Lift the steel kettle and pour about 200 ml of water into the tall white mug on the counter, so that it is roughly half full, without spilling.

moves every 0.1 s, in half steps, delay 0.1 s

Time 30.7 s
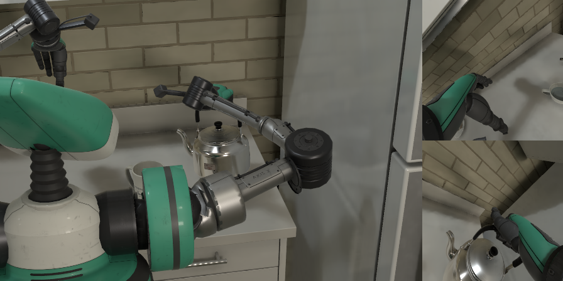C528 R500699659511593535528463589000t554600578i523545556m506544553r488543549l472536556e546671556 L410660631500600500517500401096t515512623i521394624m504394625r487393622l472396602e348647564

R517542585503514502500e464484553
R515538578503512502500e462490552
R513530567503510500500r499501498e464494546
R513526554503508500500l499500498e469500539
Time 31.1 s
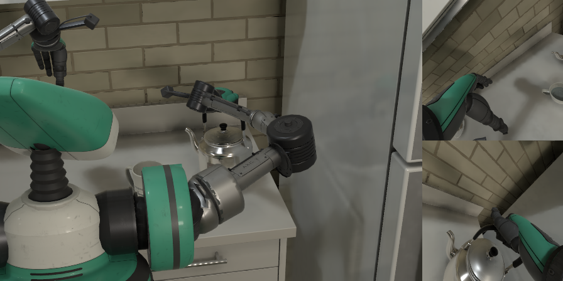C528 R504709677512593535537463585000t554600578i523545556m506544553r488543549l473535556e539668567 L410660631500600500517500401096t515512623i521394624m504394625r487393622l472396602e348647564

R508516540503506500500e476498527
R504512525502504501500e481496519
R501506513r500502498
R499498504
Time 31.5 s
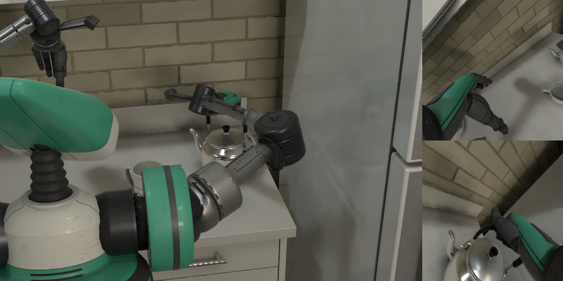C528 R506715685513593535540463584000t554600578i523545556m506544552r487542549l472535555e533668573 L410660631500600500517500401096t515512623i521394624m504394625r487393622l472396602e348647564

R498496499
Rl500500498
hold
hold
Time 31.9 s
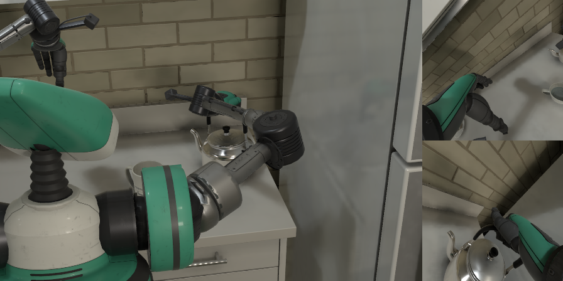C528 R506715685513592536540462583000t554600578i523545556m506544552r488542549l473535554e533668574 L410660631500600500517500401096t515512623i521394624m504394625r487393622l472396602e348647564

R498496496r500501498
R498498496499500502500
R501502496500500503500
R501504496502500504500r500502498l499500498
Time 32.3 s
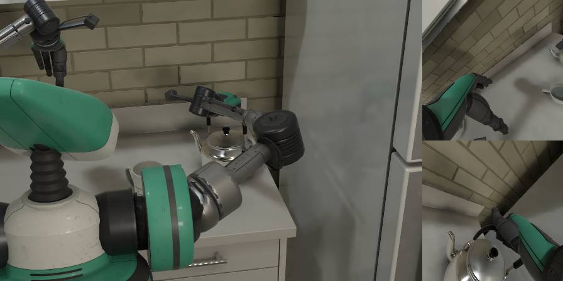C528 R506716685512593536540463583000t554600578i523545556m506544552r488542548l473535554e533669574 L410660631500600500517500401096t515512623i521394624m504394625r487393622l472396602e348647564

R501504496
R498504496502500501500
hold
hold
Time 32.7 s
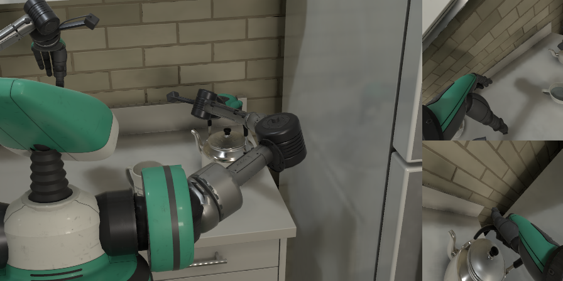C528 R506717685510592538541461582000t554600578i523545556m506544552r488542548l472534553e534670573 L410660631500600501517500401096t515512623i521394624m504394625r487393622l472396602e348647564

hold
R500506500i500501498m499502498r500501498
Rt503499501i500499509m499498511r500497511l500502510
Rt506498501i499508533m499505537r501503535l499513527
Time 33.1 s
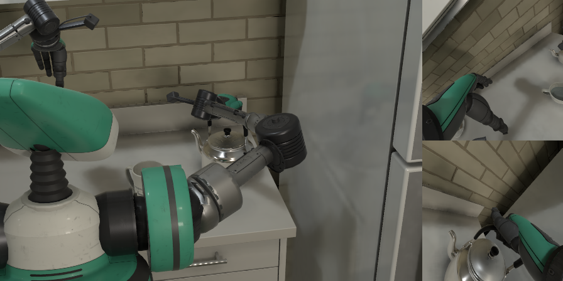C528 R506717685510592538541461582000t554600578i523545555m505543551r488542548l472534554e534670573 L410660631500600500517500401096t515512623i521394624m504394625r487393622l472396602e348647564

R497506500t507498501i500529546m500533556r499528553l497528534
Rt507497501i499537536m501538543r498538543l496529524
Ri501527515l497520509
Ri501512504m499513505r500514505l498509503
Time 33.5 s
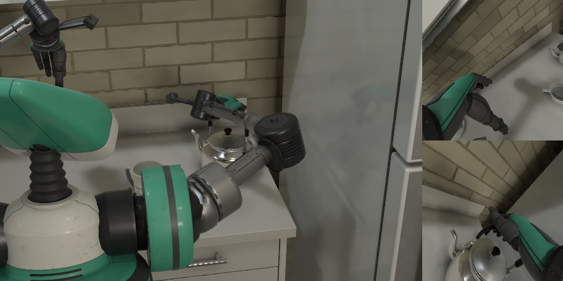C528 R506718685510592537541462583000t562597579i522574603m505573608r487569603l469562589e533670573 L410660631500600500517500401096t515512623i521394624m504394625r487393622l472396602e348647564

Ri501504501m499508502r500506501l499504501
hold
R502496501m500503500l500501500
R504488505
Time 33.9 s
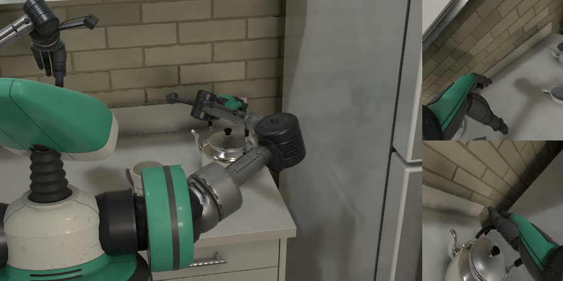C528 R506718685511592537541462583000t564596579i523580605m504583611r487578606l468568591e533670573 L410660631500600501517500401096t515512623i521394624m504394625r487393622l472396602e348647564

R506476509
R508466513
R508452513
R507440510
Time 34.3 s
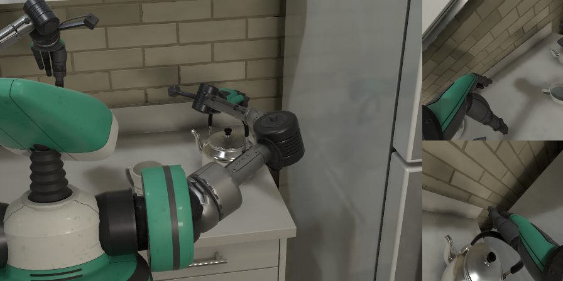C528 R507713687510592537541462583000t564596579i523581605m505584611r487579606l468568591e533669574 L410660631500600500517500401096t515512623i521394624m504394625r487393622l472396602e348647564

R504430501e497478498
R498430489e500476493
R490432473e509476481
R484442458
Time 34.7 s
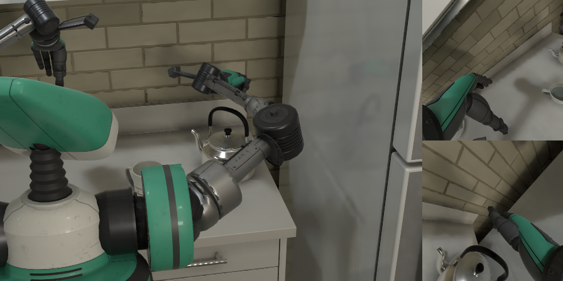C528 R507699687511592537541462583000t564596579i523581605m505584611r487579606l468568591e532665573 L410660631500600501517500401096t515512623i521394624m504394625r487393622l472396602e348647564

R481452451
R478464452
R484478461
R487486473
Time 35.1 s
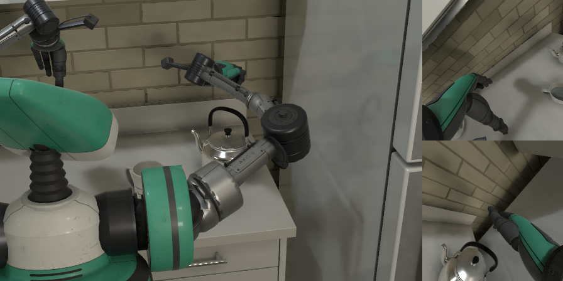C528 R503690677511592538541461583000t564596579i523581605m505584611r487579606l468568591e536663568 L410660631500600500517500401096t515512623i521394624m504394625r487393622l472396602e348647564

R495494486
R496498495499500502500
hold
hold
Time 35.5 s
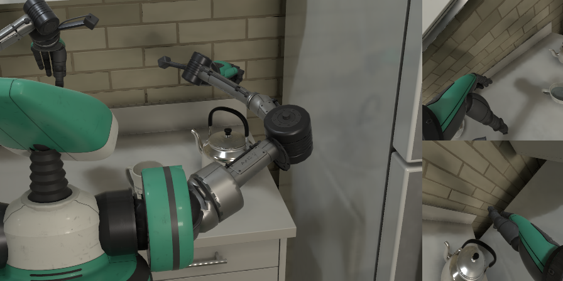C528 R502689675510592538541462583000t564596579i523581605m505584611r487579606l468568591e537663567 L410660631500600500517500401096t515512623i521394624m504394625r487393622l472396602e348647564

hold
hold
hold
R502500501
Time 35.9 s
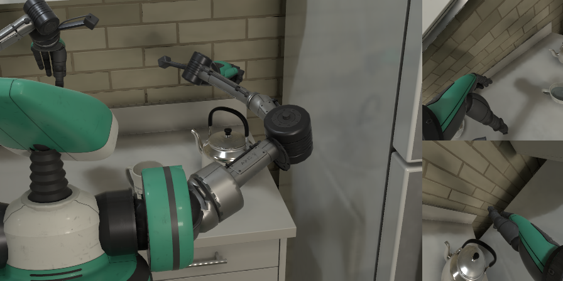C528 R502689675510592537542462583000t564596579i523581605m505584611r487579606l468568591e537663567 L410660631500600500517500401096t515512623i521394624m504394625r487393622l472396602e348647564

hold
hold
hold
hold
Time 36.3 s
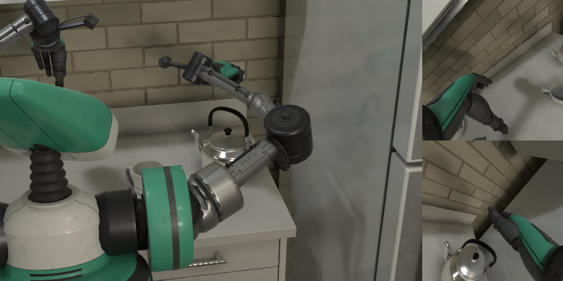C528 R503689675510592537542462583000t564596579i523581605m505584611r487579606l468568591e537663567 L410660631500600500517500401096t515512623i521394624m504394625r487393622l472396602e348647564

hold
hold
hold
hold
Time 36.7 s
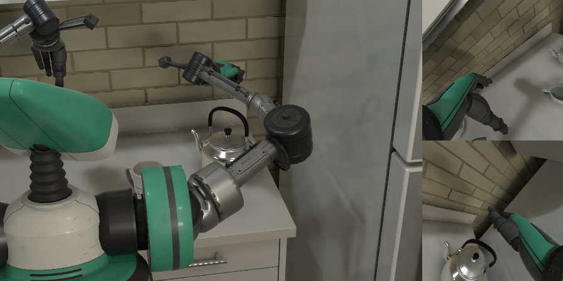C528 R503689675510592537541462583000t564596579i523581605m505584611r487579606l468568591e537663567 L410660631500600500517500401096t515512623i521394624m504394625r487393622l472396602e348647564

hold
hold
hold
hold
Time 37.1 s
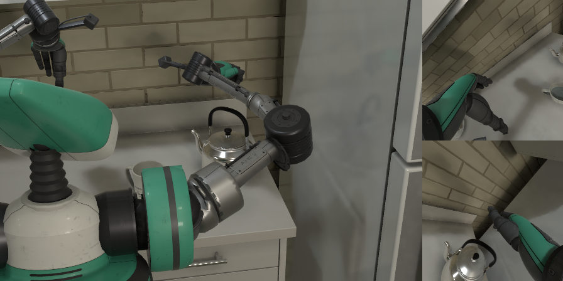C528 R503689675510592537541462583000t564596579i523581605m505584611r487579606l468568591e537663567 L410660631500600500517500401096t515512623i521394624m504394625r487393622l472396602e348647564

hold
hold
hold
hold
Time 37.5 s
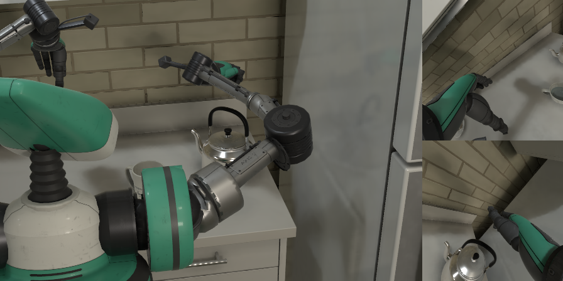C528 R503689675510592537542462583000t564596579i523581605m505584611r487579606l468568591e537663567 L410660631500600500517500401096t515512623i521394624m504394625r487393622l472396602e348647564

done
